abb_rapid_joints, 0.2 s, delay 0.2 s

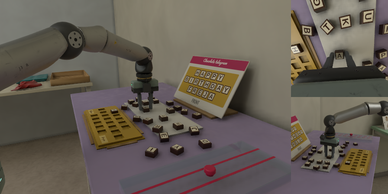R joints -34 66 -4 42 3 73 -51, 641 391 29, 0 0 -100, 99 -12 0, 36. Torso joints 513. Camera 325 -421 322, 35 90 -27, 93 -38 -4
MoveAbsJ [-34.2,65.8,-3.6,41.6,3.5,72.6,-51.3], vmax, fine, tool0;
g_MoveTo 35.9;
Set_torso [512.5];

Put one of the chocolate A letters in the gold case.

MoveAbsJ [-34.2,65.8,-3.6,41.6,3.5,72.6,-50.9], vmax, fine, tool0;
g_MoveTo 23.9;
